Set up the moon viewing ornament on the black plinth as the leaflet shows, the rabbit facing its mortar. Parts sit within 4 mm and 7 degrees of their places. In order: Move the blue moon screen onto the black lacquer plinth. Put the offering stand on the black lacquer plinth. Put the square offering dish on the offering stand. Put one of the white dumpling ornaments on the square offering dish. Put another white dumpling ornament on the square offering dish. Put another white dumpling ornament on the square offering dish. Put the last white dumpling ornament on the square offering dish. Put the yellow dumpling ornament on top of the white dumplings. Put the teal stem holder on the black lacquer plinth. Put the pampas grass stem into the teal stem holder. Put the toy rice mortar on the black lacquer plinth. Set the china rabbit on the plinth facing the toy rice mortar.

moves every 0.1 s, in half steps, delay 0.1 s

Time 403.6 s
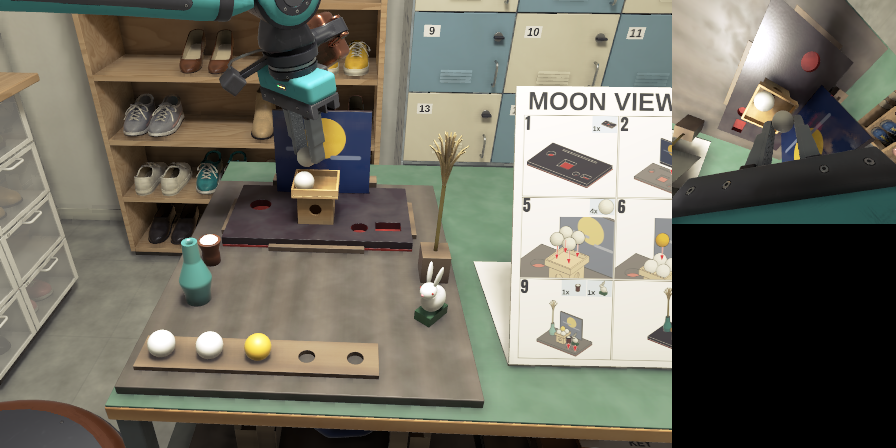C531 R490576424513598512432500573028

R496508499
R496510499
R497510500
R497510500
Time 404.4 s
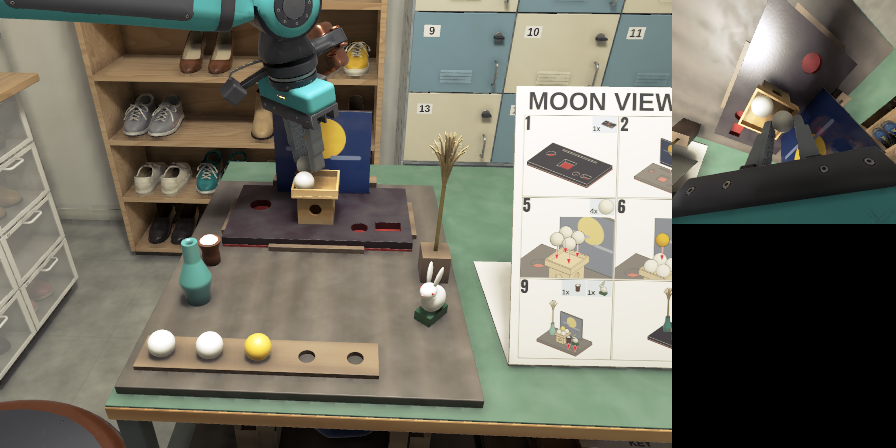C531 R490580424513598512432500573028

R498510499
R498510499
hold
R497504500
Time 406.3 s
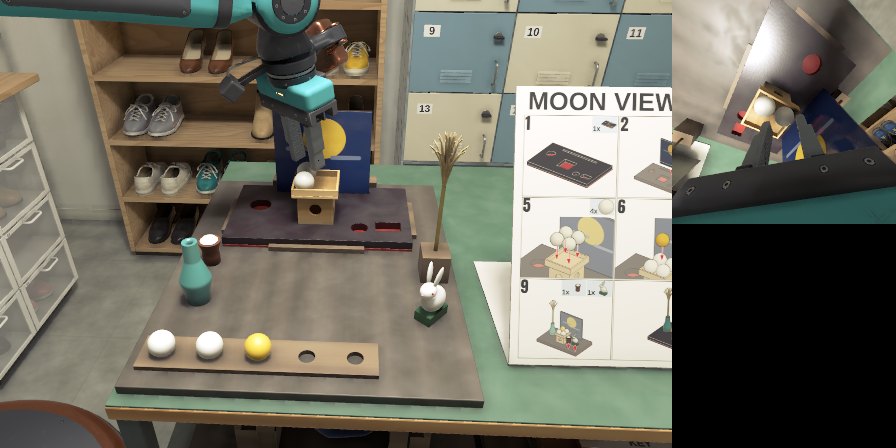C531 R489578422513598512432500574034

R464486395502518497500
R459492382504524495500
R455498374504528495500
R455504371505530494500
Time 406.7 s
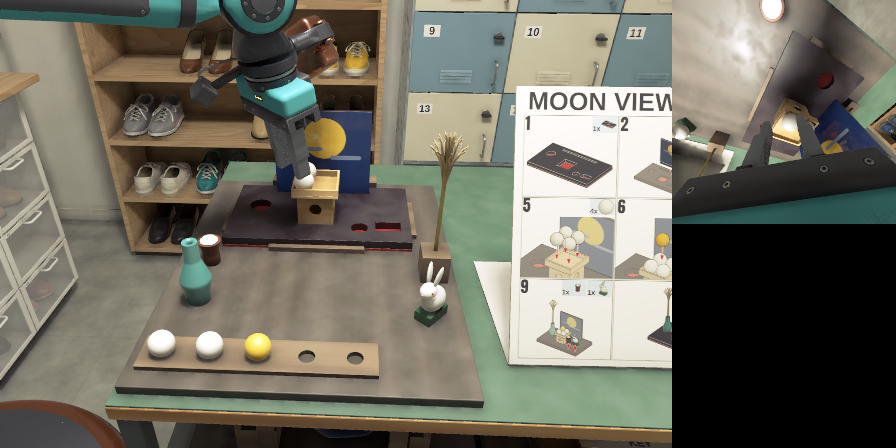C531 R484575408516598512439500579034

R456510370503532492500
R456516370503534492500
R456522370502534494500
R456526372502532494500
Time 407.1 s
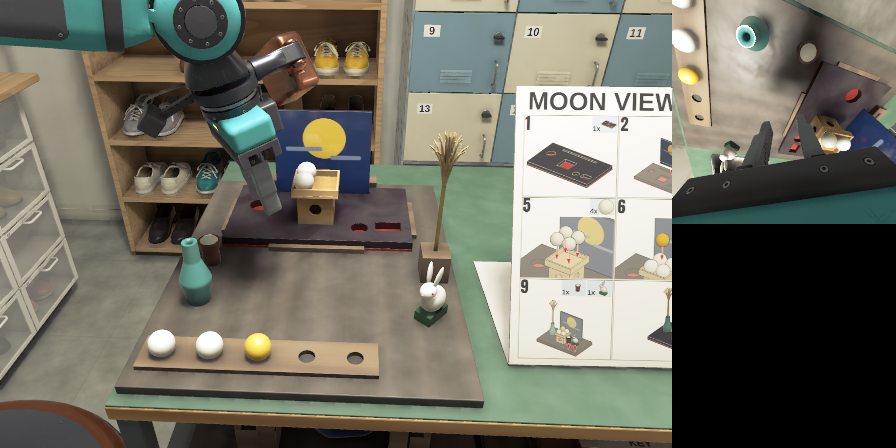C531 R477577384522597512456499590034

R456532372500530493500
R458536376500530493500
R461540383500526493500
R466542397499522494500
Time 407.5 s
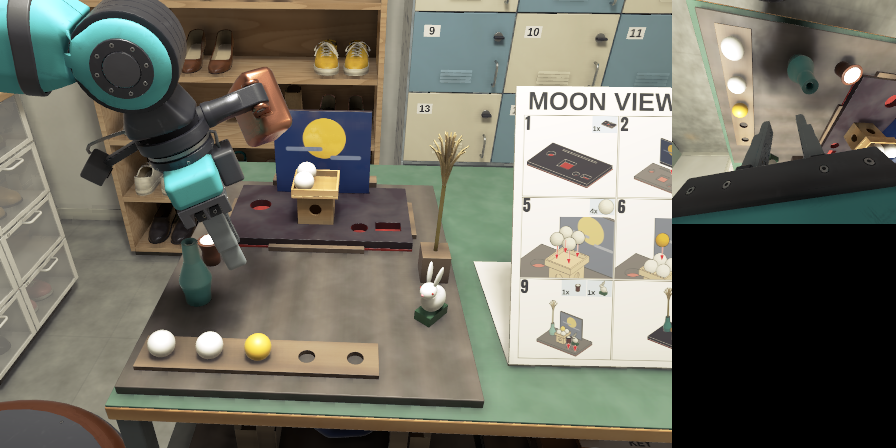C531 R471582366527596509470499595034

R476542421498516496500
R484538447
R493526473498506499500
R497512488
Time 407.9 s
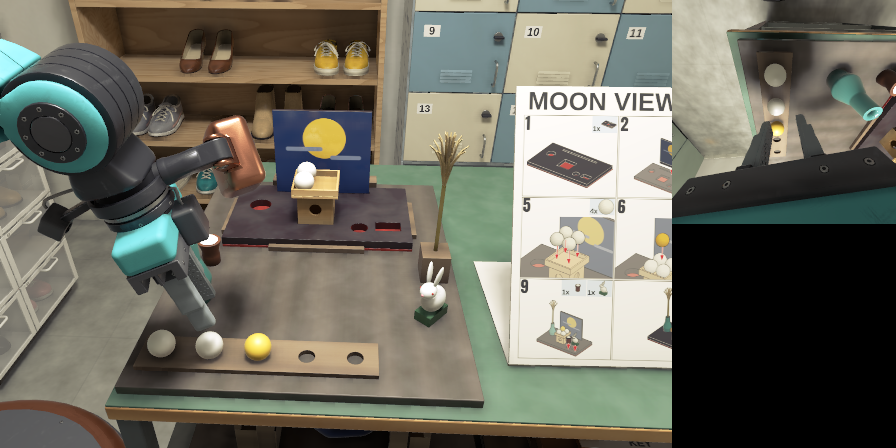C531 R466589352530595506480500598034

hold
hold
hold
hold
hold
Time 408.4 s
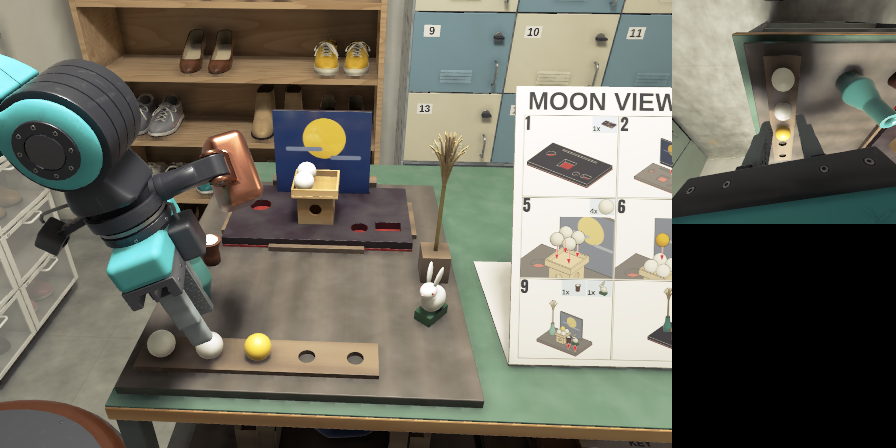C531 R466591350530595506482500598034

R499498502
hold
R499500502
hold
hold
R499498502
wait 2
R502514501500498500513
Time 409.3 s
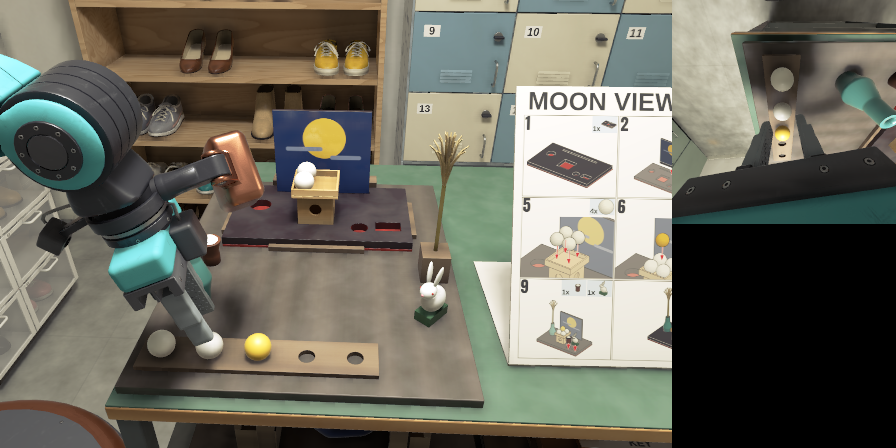C531 R466591350530595506482500598034

R506530502
R509540501
R509536501
R504524501
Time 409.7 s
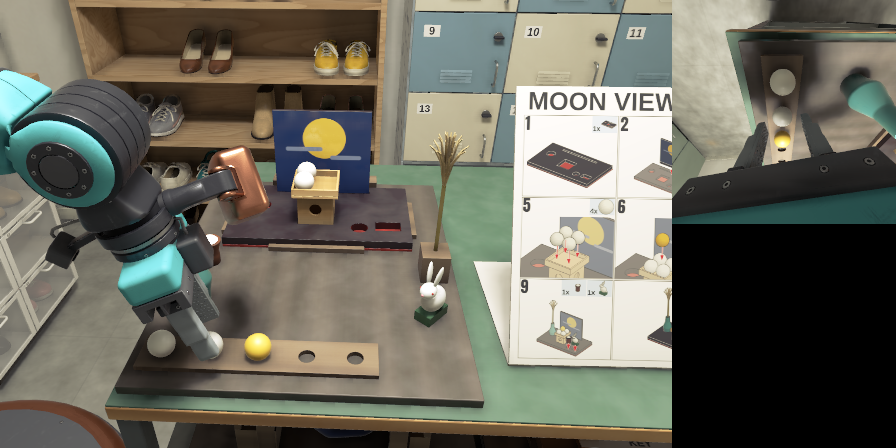C531 R467595350530595506481500598047

hold
hold
hold
hold
R499498502500500500476
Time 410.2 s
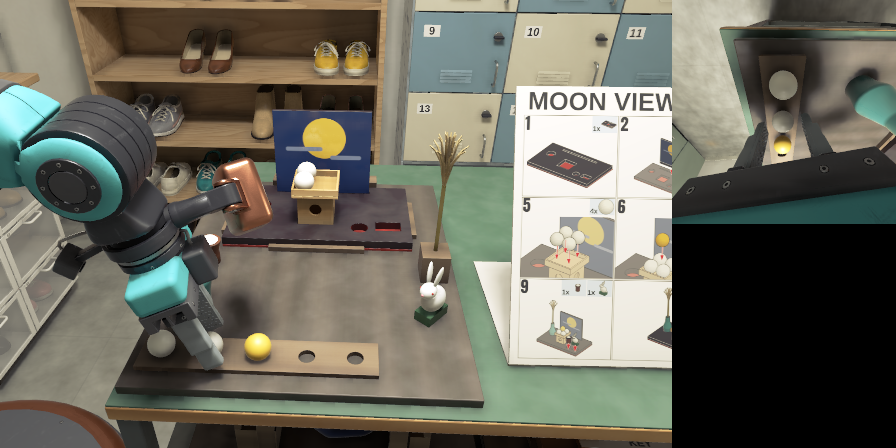C531 R468598350530595506481500598047

hold
hold
hold
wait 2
R497498500
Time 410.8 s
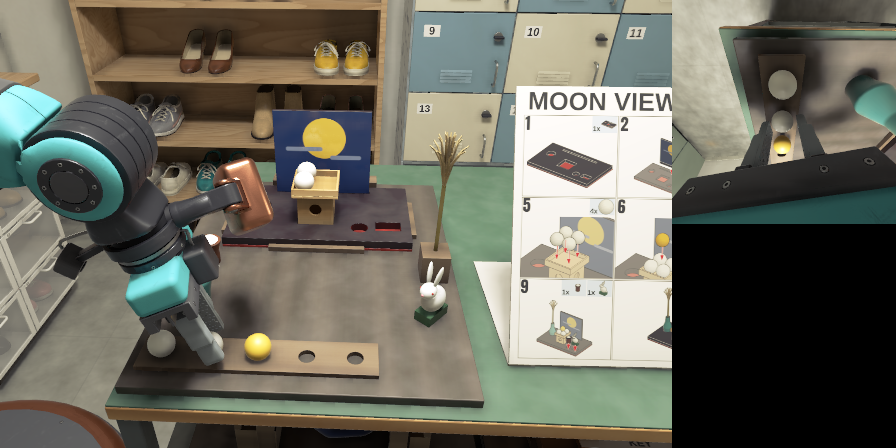C531 R468598350530595506481500598028

hold
R497498500500500500494
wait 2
R499484502
R500468503
R507454515
R514450532
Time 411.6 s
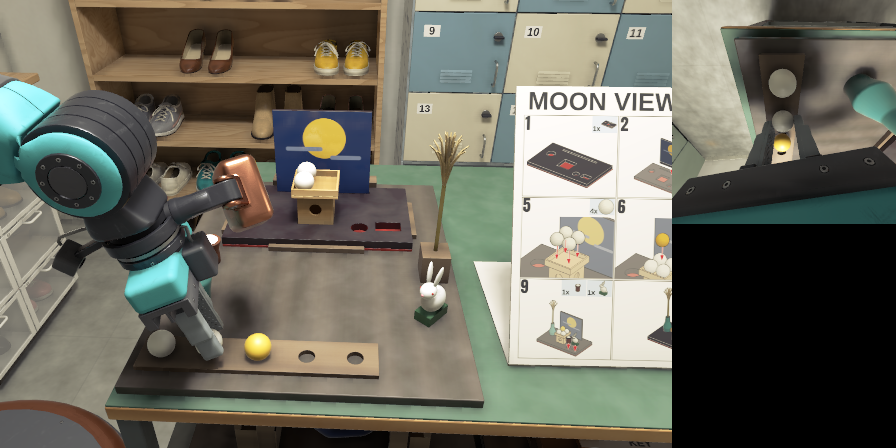C531 R468595351530595506481500598028

R526444560499500502500
R536438583499498504500
R544434600498498506500
R550436612500498507500
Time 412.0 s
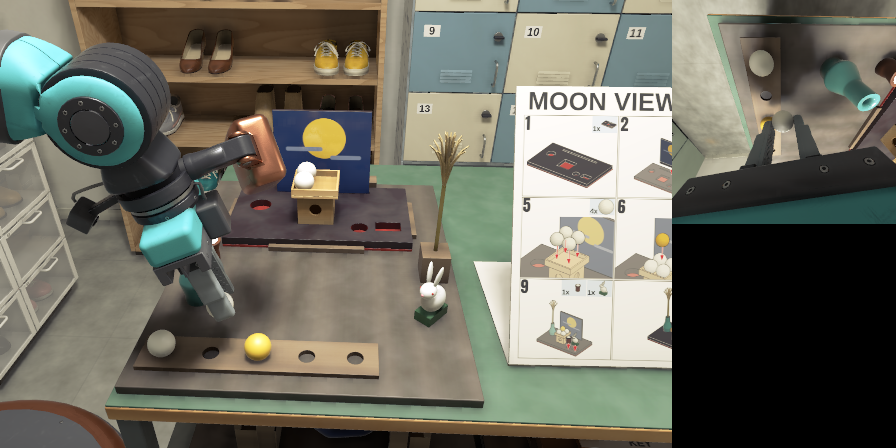C531 R471588358529596505481501598028

R552440619500498507500
R553446622500498507500
R553456625499498509500
R554466627499498509500
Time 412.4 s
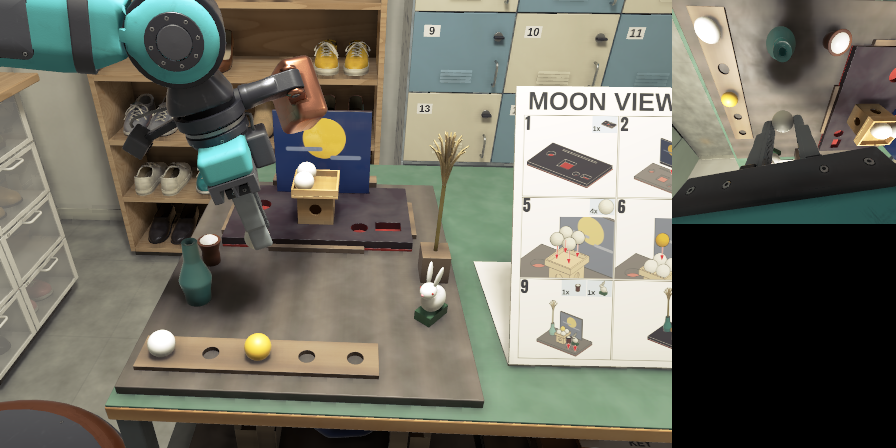C531 R481577379524597504479501598028

R557478630500498510500
R557488630501498508500
R554498623501498506500
R548504611499498504500
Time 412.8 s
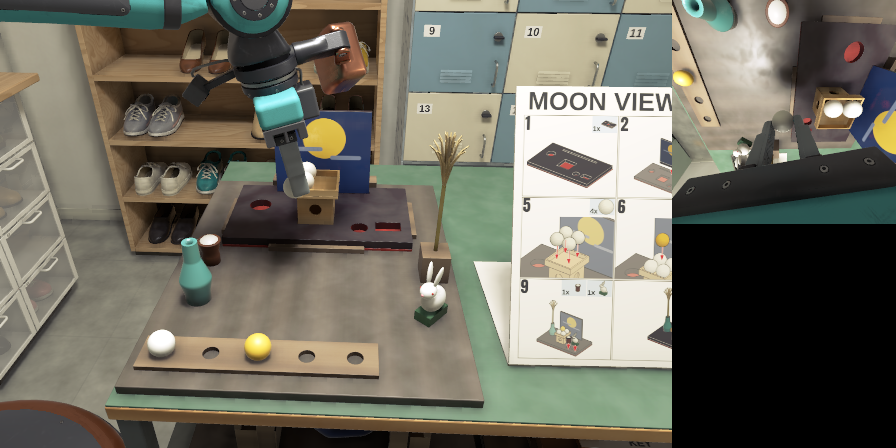C531 R489574397519598504479501598028

R539512587
R526516560500500503500
R513512534
hold
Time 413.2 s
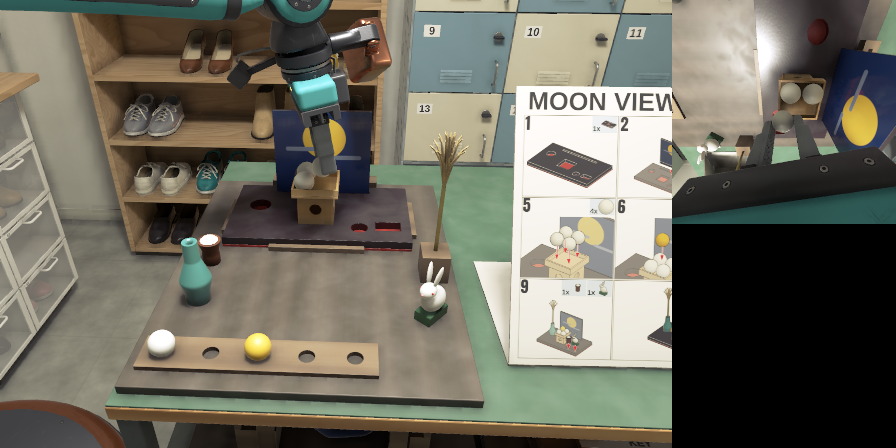C531 R497575413517598503478501598028

R500500503
hold
hold
hold
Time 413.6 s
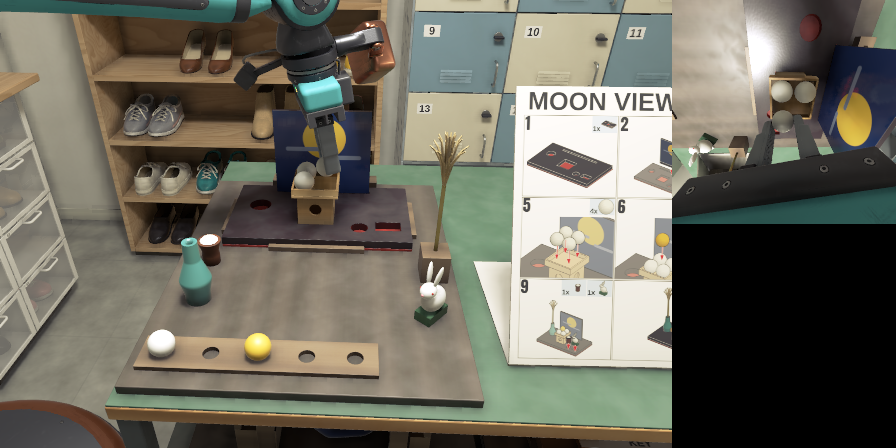C531 R498577415517599504478500598028

hold
R497496498
hold
hold
R497496498
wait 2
R497500498
R497504498
R497508498
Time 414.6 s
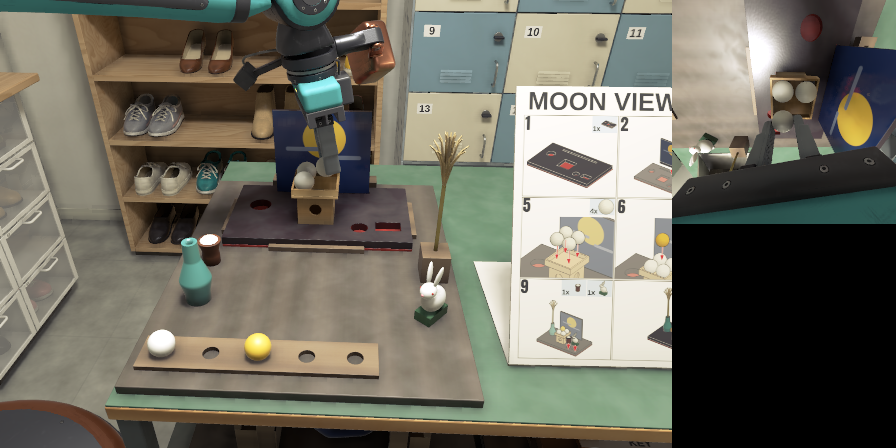C531 R498577415517599504478500598028

R497508498
R497508498
R497508498
R497508498
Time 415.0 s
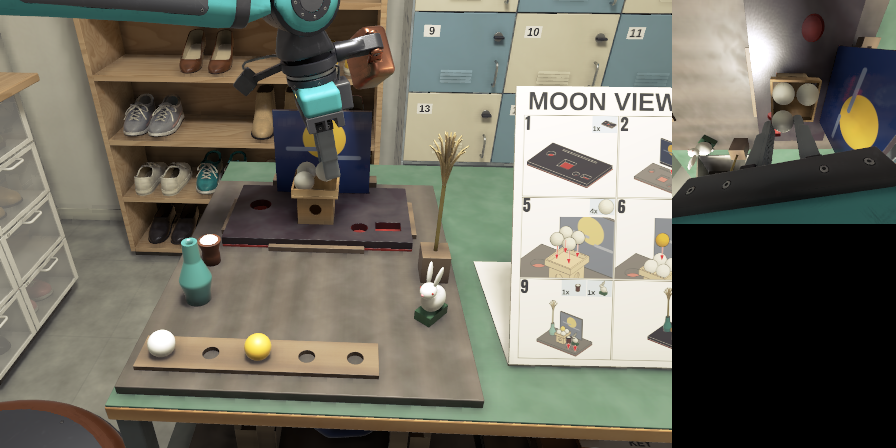C531 R497578415517599504478500598028

R497510500
R497510500
R497510500
R497508498
